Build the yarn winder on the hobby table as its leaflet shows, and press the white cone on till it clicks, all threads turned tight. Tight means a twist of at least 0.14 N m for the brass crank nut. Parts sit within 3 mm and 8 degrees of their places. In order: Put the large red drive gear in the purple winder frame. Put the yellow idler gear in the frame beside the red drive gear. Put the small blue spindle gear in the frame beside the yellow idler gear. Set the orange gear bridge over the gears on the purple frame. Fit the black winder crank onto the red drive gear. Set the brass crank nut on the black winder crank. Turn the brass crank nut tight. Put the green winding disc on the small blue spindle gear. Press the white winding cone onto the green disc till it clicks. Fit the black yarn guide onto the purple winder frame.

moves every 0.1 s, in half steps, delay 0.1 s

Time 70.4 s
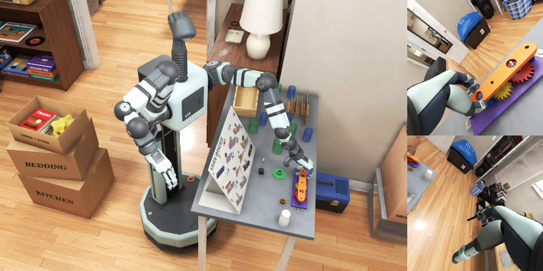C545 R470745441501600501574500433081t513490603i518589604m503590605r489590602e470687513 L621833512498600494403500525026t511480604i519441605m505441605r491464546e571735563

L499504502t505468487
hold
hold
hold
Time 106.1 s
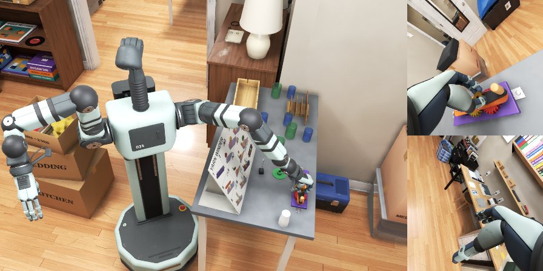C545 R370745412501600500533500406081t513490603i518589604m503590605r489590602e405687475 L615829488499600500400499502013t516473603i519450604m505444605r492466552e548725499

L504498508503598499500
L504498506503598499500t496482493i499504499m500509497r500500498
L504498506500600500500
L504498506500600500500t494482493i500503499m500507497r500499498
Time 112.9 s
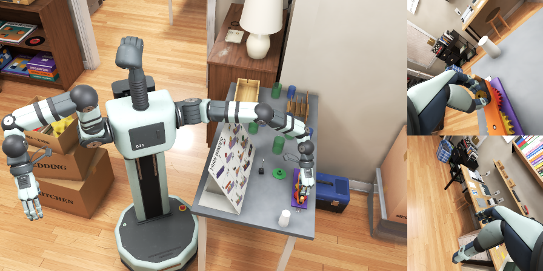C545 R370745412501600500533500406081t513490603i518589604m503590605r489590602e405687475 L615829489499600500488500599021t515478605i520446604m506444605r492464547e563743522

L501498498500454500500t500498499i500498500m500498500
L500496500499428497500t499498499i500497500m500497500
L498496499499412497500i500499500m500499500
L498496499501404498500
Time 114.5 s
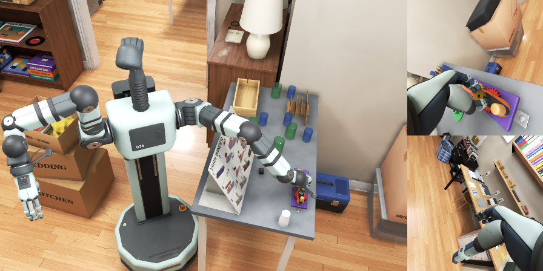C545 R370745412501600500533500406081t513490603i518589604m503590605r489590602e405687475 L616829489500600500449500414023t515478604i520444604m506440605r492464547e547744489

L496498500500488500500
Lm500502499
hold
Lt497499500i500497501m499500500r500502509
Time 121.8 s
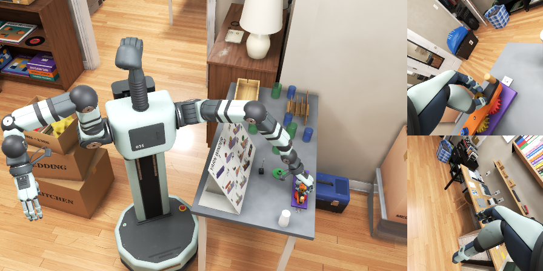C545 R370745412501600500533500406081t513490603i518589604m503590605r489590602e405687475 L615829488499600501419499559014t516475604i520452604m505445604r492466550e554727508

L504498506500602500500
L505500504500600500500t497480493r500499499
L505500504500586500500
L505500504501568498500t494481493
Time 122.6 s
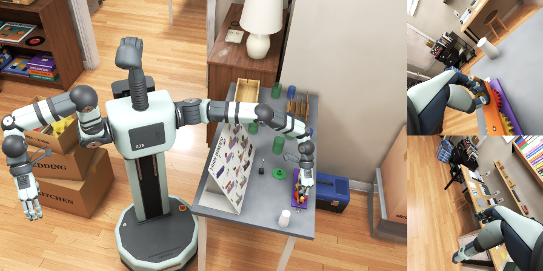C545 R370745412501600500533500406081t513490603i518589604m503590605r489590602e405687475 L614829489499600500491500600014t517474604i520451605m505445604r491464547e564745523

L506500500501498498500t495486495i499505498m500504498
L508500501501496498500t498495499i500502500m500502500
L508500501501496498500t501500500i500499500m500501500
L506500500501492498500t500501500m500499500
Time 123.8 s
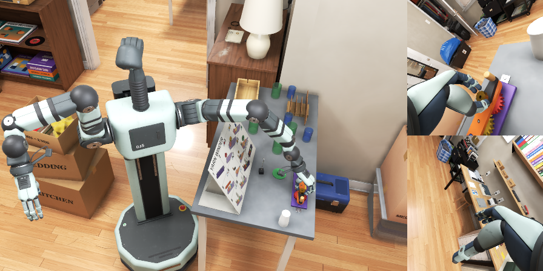C545 R370745412501600500533500406081t513490603i518589604m503590605r489590602e405687475 L616829489499600501410499543026t517481604i521445605m506442604r491464547e552726505

L498498499498402499500i500501500
L499498502501402498500r500501501
L499498502501400498500t498500500i500496500m500499500r501501504
L497498501500404500500t497500501i500495501m500498501
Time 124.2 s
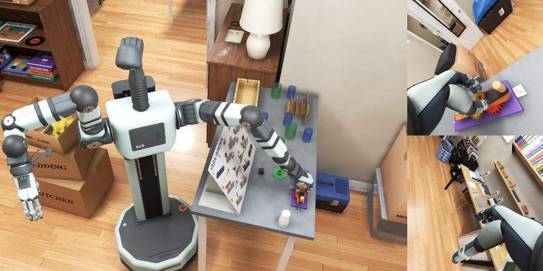C545 R370745412501600500533500406081t513490603i518589604m503590605r489590602e405687475 L616829489500600500403500474024t516481604i521445605m506442604r491465548e547728496

L498500499500416500500r500501505
L497500501500436500500t498500501r500501505
L497500501500464500500
Lt499500500
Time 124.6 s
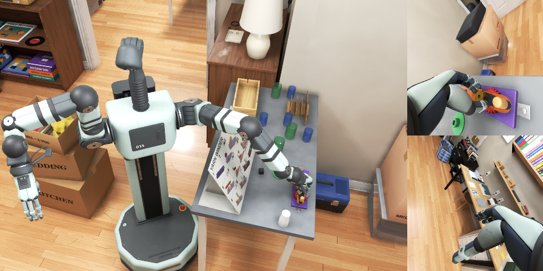C545 R370745412501600500533500406081t513490603i518589604m503590605r489590602e405687475 L616829489500600500426500433028t514481605i521441606m506441605r492466554e546735492

L497498501500498500500r500500501
hold
Lt499497500i499503500m500501500
L496498500t499494500i499506500m500505500
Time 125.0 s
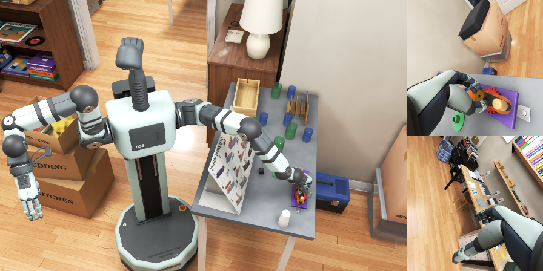C545 R370745412501600500533500406081t513490603i518589604m503590605r489590602e405687475 L616829489500600501426500432027t513481605i520441606m506441605r492466555e546735491

Lt500494500
L496498500t500494500i500506500m499500500
Lt500495499i500503499m499502499
Lt501487496i499506498m499506498r500500498
L497500501500504500500t502480493i498510496m500511496
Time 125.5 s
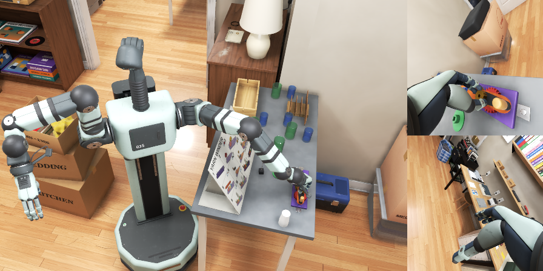C545 R370745412501600500533500406081t513490603i518589604m503590605r489590602e405687475 L616829489500600501426500432020t513476605i520445606m505442605r492466555e546735491

L497498501500522500500t502479492i498512496m500512496r500500497
L497498501500544500500t502479492i498513496m500512495
L497498501500570500500r500500498
L497498501500590500500m500512496r500500498e504464525
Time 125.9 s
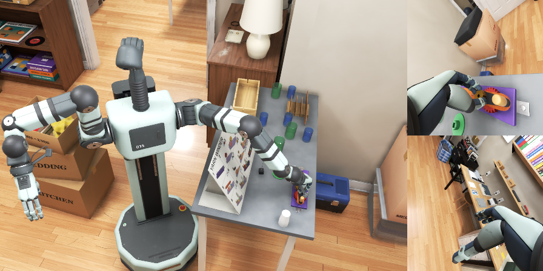C545 R370745412501600500533500406081t513490603i518589604m503590605r489590602e405687475 L615829488500600501413500451017t513474604i520447605m505443605r492466552e546730494

L499498502500598500500t500486496i499507498m500509498r500500498
L499498504500598500500t500484494i499508497m500509497r500500498
L499498502500598500500t500481493i499509497m500510496r500500498
L499498502500598500500t500478492i499510497m500511496r500499498
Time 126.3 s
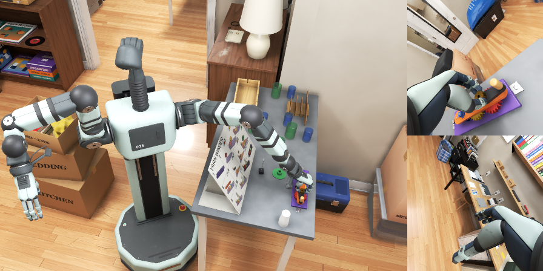C545 R370745412501600500533500406081t513490603i518589604m503590605r489590602e405687475 L615829488500600500402500519017t513475605i520448605m505444605r492466550e550725503

L501498503500598500500i499509497m500510496
L501498503502600501500t500478492r500499499
L500498500502600501500r500499499
L500500500500598500500
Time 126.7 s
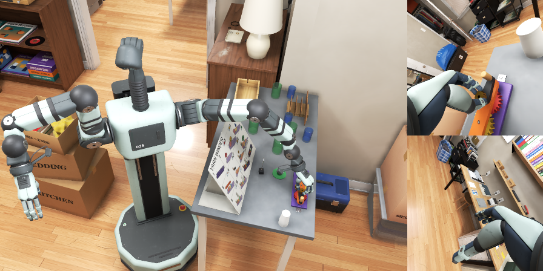C545 R370745412501600500533500406081t513490603i518589604m503590605r489590602e405687475 L615829489500600501438499579016t514476605i520449605m505445605r492465548e558732513

L500500500500586500500
L500498500500566500500
L501498498500538500500
hold
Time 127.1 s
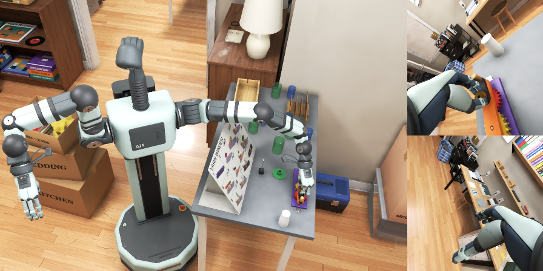C545 R370745412501600500533500406081t513490603i518589604m503590605r489590602e405687475 L615829489500600500489500599016t514476605i521449605m505445605r492465548e563744522

hold
L501498498500500500500t498478492i498507498r500499499
hold
hold
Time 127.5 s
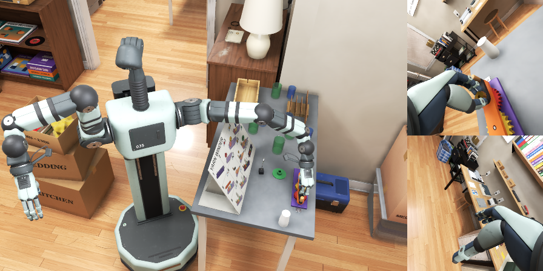C545 R370745412501600500533500406081t513490603i518589604m503590605r489590602e405687475 L615829489500600500492500600017t514476605i520449605m505445605r492464547e564745523

L501498498500498500500t498483494i499506498m500506498
L501498498500496500500t499494498i500502499m500502499
L501498496500494500500t500501500i500499500m500499500
L501500498500490500500
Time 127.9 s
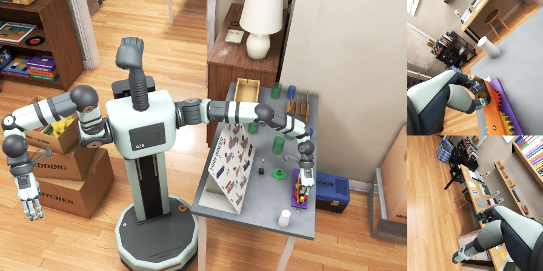C545 R370745412501600500533500406081t513490603i518589604m503590605r489590602e405687475 L615829489500600500490500599019t514478605i520448605m505445605r492464547e564744523

L501498498500474500500i500499500m500499500
L501498498502452501500t500499500i500498500m500498500
L499498497501428498500t500501500i500497500m500497500
L498498499501410498500t500502499i500496500m500496500
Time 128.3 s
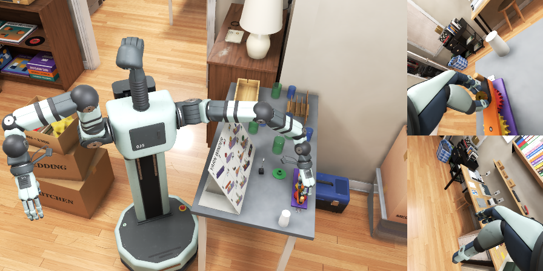C545 R371745412501600500533500406081t513490603i518589604m503590605r489590602e405687475 L615830488500600500459500591024t514481605i520446605m505443605r492464547e560735516

L497496501500400500500m500498500
L499496502500398500500m499500500
L499498502501398498500i500498500m500501500r500501503
L499498502501398498500t499500500i500498500r500501504
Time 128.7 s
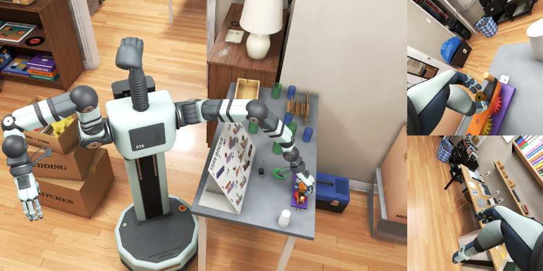C545 R370745412501600500533500406081t513490603i518589604m503590605r489590602e405687475 L615829488499600500409499541028t514482604i520443605m504441605r492464547e552726505

L499498502500398500500t499499500i500498500m501499500r500501504
L499498502498396499500r500501505
L499498502501396498500r500501504
L497498501501398498500r500501504
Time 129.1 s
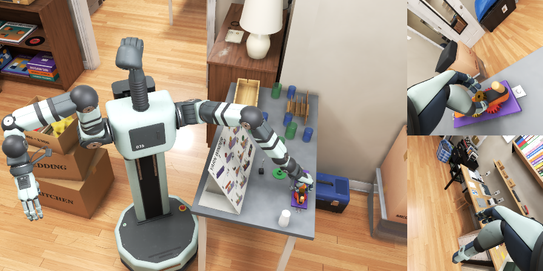C545 R370745412501600500533500406081t513490603i518589604m503590605r489590602e405687475 L615829489499600500405499470028t513481604i520441605m505440605r492466553e547728496

L497498501501412498500
L497498501500432500500
L497498501500462500500
hold
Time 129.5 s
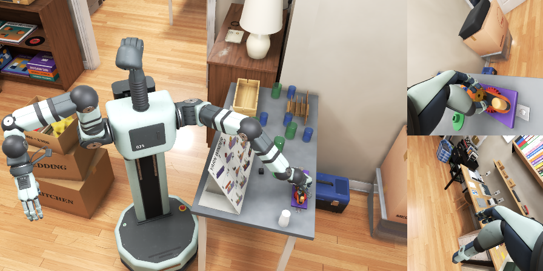C545 R370745412501600500533500406081t513490603i518589604m503590605r489590602e405687475 L616829489500600500430500428028t513481604i520441605m505440605r492466555e546736491

hold
L497498503500500500500
Lt499499500i500501500
L497500501t499495500i500504500m500504500
L497502501
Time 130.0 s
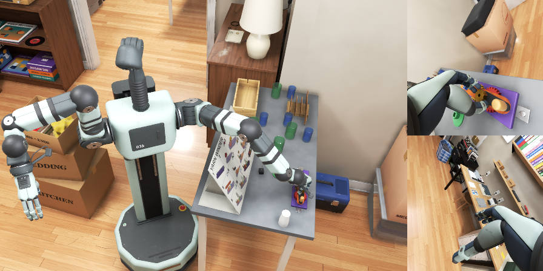C545 R370745412501600500533500406081t513490603i518589604m503590605r489590602e405687475 L615829489500600500431500427028t513481604i520441605m505440605r492466555e546737491

Lt500496500i499504500m500499500
Lt500496500i499499500m500498500
hold
L497498501500504500500t501495498i499504499m500504499
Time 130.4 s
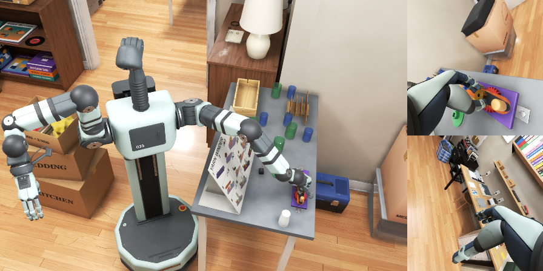C545 R370745412501600500533500406081t513490603i518589604m503590605r489590602e405687475 L615830489500600500431500428022t512476604i520442605m505440605r492466555e546737491

L497498503500522500500t501488496i499509498m500509498r500500498
L499498504500546500500t502482493i499513496m499512496
L499498502500572500500i499512497m499510497r500500497e496460516
L497496501500592500500t501482494
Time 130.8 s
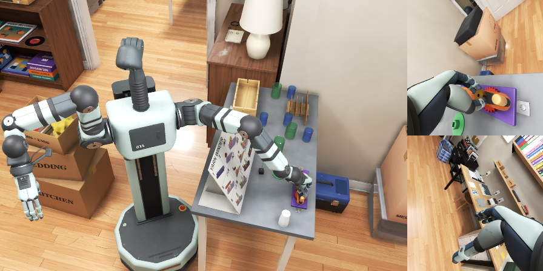C545 R370745412501600500533500406081t513490603i518589604m503590605r489590602e405687475 L615830489499600501412500452017t513474604i520446605m504443604r492466553e546731493

L497496501500600500500i499509498r500500498
L499498502500602500500r500500498
L499498502500602500500r500500498
L501498503500602500500
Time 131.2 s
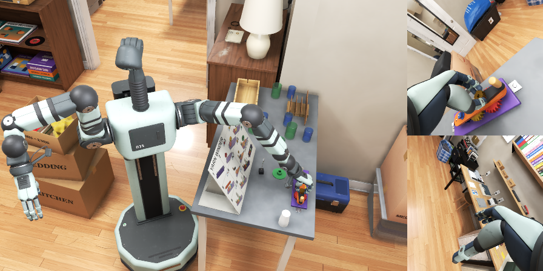C545 R370745412501600500533500406081t513490603i518589604m503590605r489590602e405687475 L615830489499600501403499524017t514474604i521447605m504443605r492466551e550725502

L501498503500602500500t500482493i498507497m501508497r500500498
L501498503500604500500
L500498500500604500500
L500498500500600500500t499481493r500499498
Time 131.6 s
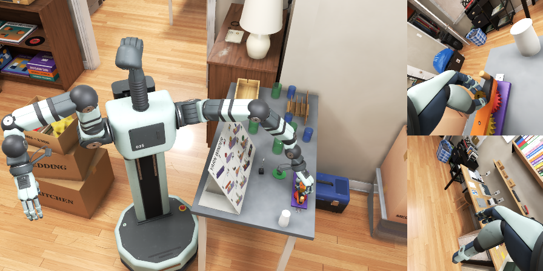C545 R370745412501600500533500406081t513490603i518589604m503590605r489590602e405687475 L615830489500600501445499583017t514475604i520448604m505444604r492466549e558732514

L500498500500586500500
L498498499500568500500
L500498500500540500500
L501498498500516500500t498480493i499506498m500506498r500499499
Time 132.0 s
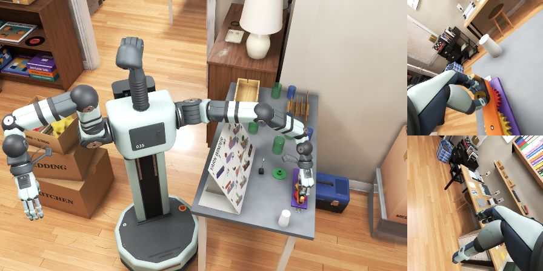C545 R371745412501600500533500406081t513490603i518589604m503590605r489590602e405687475 L615830489500600500490500599017t514475604i520448604m505444604r492465547e563744523

hold
hold
L501498498500498500500t499485495i499505499m500505498
L501498498500496500500t500495499i500502500m500502500
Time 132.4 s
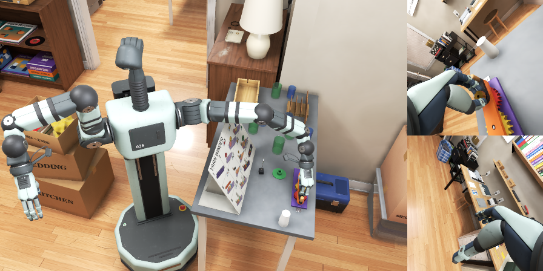C545 R370745412501600500533500406081t513490603i518589604m503590605r489590602e405687475 L615830489500600500491500600017t513475604i520447604m505444604r492464546e564745523

L501498498500494500500t501500500i500499500m500500499
L499498497500492500500t500501500m500499500
L499498497500474500500i500499500
L501498498500452500500t500500499i500499500m500498501
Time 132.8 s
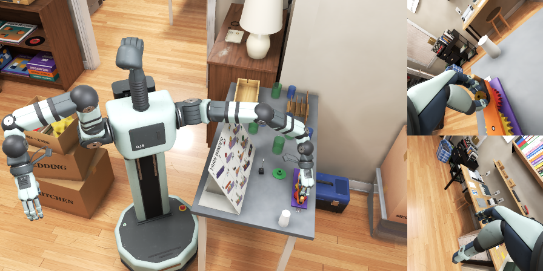C545 R371745412501600500533500406081t513490603i518589604m503590605r489590602e405687475 L615830489500600500482500598022t513479604i520446604m505443604r492464546e563742521

L501496498501426498500t500500499i500497500m500498500
L498496499501408498500i500498500m500499500
L497496501498400499500
L499496502498398499500t501498500m500501500
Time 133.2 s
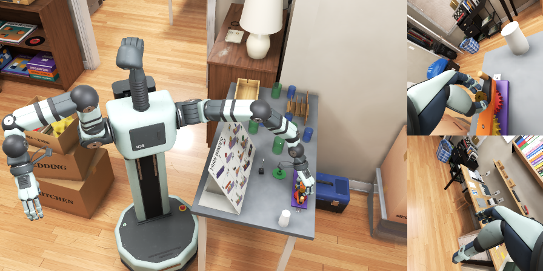C545 R370745412501600500533500406081t513490603i518589604m503590605r489590602e405687475 L615830488499600500429500570025t513480604i520444604m505442604r492464546e556729511

L499498502500398500500
L500498500501398498500
L500498500501398498500
L498498499501396498500t500501500r500501501
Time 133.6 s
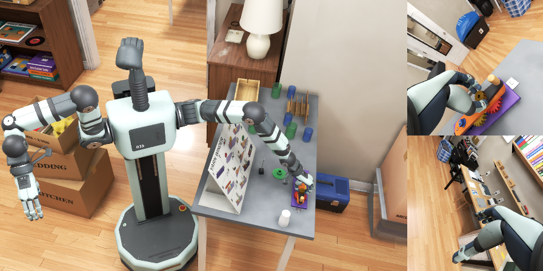C545 R370745412501600500533500406081t513490603i518589604m503590605r489590602e405687475 L615830489499600500400499505023t514479604i520444604m505442604r492464546e549726500

L497498501500396500500
L499498504498398499500
L497498503499412497500
L496498500501432498500
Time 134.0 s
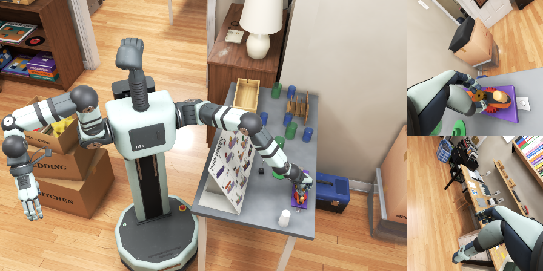C545 R370745412501600500533500406081t513490603i518589604m503590605r489590602e405687475 L615830489500600500421500439024t514480604i520444605m505442605r492465547e547733493

L496498500500462500500
L497498501500486500500
hold
hold
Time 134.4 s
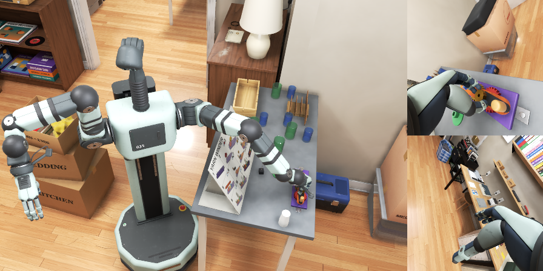C545 R370745412501600500533500406081t513490603i518589604m503590605r489590602e405687475 L615830489500600500433500426025t514480604i520444605m505441605r492465547e547737491

L497498501500502500500t499500501i500498501m500499501r500501508
Lt499497501
L497498501t499496500m500499500
Lt500495500
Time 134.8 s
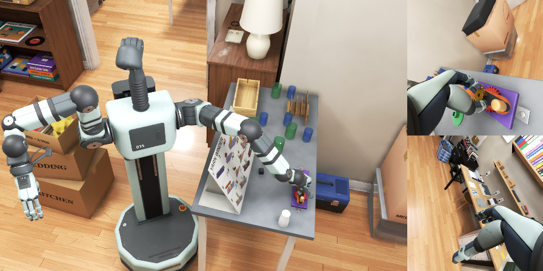C545 R370745412501600500533500406081t513490603i518589604m503590605r489590602e405687475 L615830489500600500432500427025t513478605i520442606m505440606r492466555e547737491

Lt500495500
L497498501500504500500
L497498501500524500500t500498499i499503499m500502499
L499498502500548500500t501490497i499507499m500506499r500500499e494470504
L499498502500574500500t502483493i499510497m500509497r500500497
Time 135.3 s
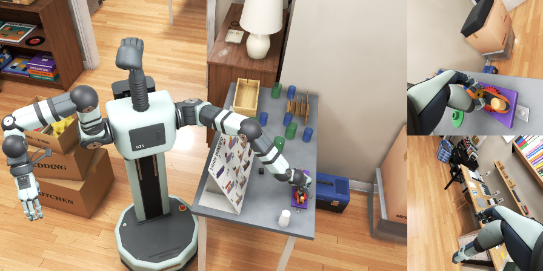C545 R370745412501600500533500406081t513490603i518589604m503590605r489590602e405687475 L615830489500600500424500435021t513475604i520442605m505440605r492466555e546733492

L499496504502592501500t501480492i499510497m500509497
L499496504500600500500m500510497
L500498504500602500500i499508498r500500498
L500498504500602500500r500500498
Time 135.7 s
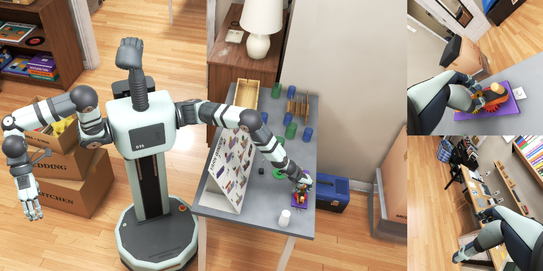C545 R370745412501600500533500406081t513490603i518589604m503590605r489590602e405687475 L615830489499600501400499496017t514473604i520446604m505442605r492466552e548726499

L501498503500604500500i499507498m500509497r500500498
L501498503500604500500
L502498501500604500500t499480493r500500498
L502498501500604500500
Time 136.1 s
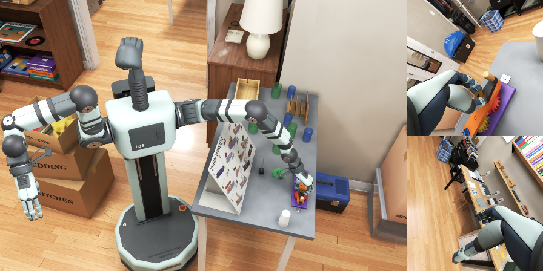C545 R370745412501600500533500406081t513490603i518589604m503590605r489590602e405687475 L614830489499600501424499565017t515474604i520447605m505443605r492466550e556729511

L500498500500602500500
L501498498500588500500t498480493i499505499r500499498
L501498498500570500500
L500498500498540499500
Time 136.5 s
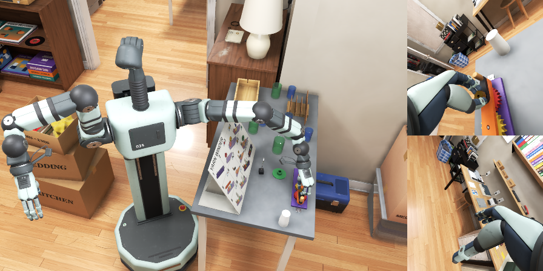C545 R370745412501600500533500406081t513490603i518589604m503590605r489590602e405687475 L615830489500600501480499598017t514475604i520447605m505444604r492465548e563743521

L501498498498516499500
L499498497t498479492m500507497r500499499
hold
hold
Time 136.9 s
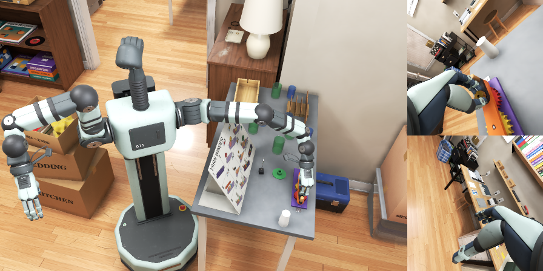C545 R370745412501600500533500406081t513490603i518589604m503590605r489590602e405687475 L615830489500600500492500600017t514475604i520447605m505444604r492464547e564745523

L501498496500498500500t498484495i499504499m500505498
L501498496500496500500t499495499i500501500m500502500
L500498496501496498500t500501500i500499500m500499500
L500498496501492498500
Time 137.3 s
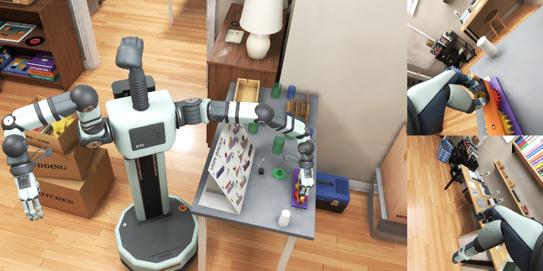C545 R370745412501600500533500406081t513490603i518589604m503590605r489590602e405687475 L615830489500600500490500600018t514476605i520447605m505443605r492464546e564744523

L499498497500474500500i500499500m500499500
L501498498498452499500t500499499i500498500m500498500
L501496498498426499500t500501499i500497500m500496500
L500496500500408500500i500497500m500498500
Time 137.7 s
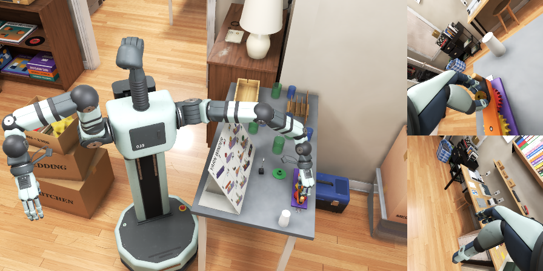C545 R371745412501600500533500406081t513490603i518589604m503590605r489590602e405687475 L615830489500600500466500594024t514480605i520445605m505442604r492464546e560736516

L498496499500398500500
L497496501501396498500m500502500
L499496502501396498500t500499500
L499498502501396498500i500499500r500501501
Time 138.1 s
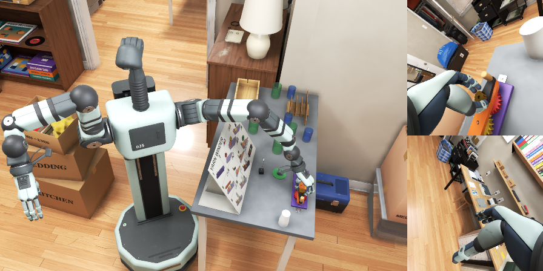C545 R370745412501600500533500406081t513490603i518589604m503590605r489590602e405687475 L615830488499600500412499548026t514480604i520443605m505441604r492464546e552726505

L499498502500396500500t499501500m500500501r500501504
L499498502499394497500i500498500r500501505
L500496500499394497500m500499500r500501505
L497498501501398498500m500499500r500501505
